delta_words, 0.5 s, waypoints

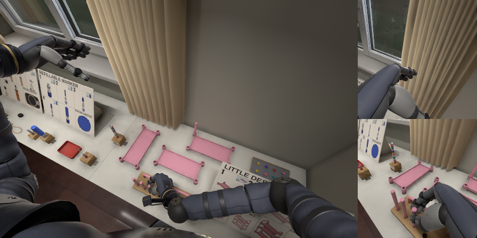R -122 730 177, -57 82 0, 1 0 100, 5, tips 14 37 124, 24 57 126, 7 56 125, -10 40 60, -21 40 54. L -261 265 394, 72 64 27, 26 11 -96, 96, tips 15 12 123, 21 -106 124, 4 -106 125, -13 -107 122, -28 -104 102. Base. Camera 846, 0 80 60, 100 0 0

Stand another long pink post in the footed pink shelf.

R up 43 close 4t502511497i499493498m499493497r500502496l500501498 L right 0 B500500500
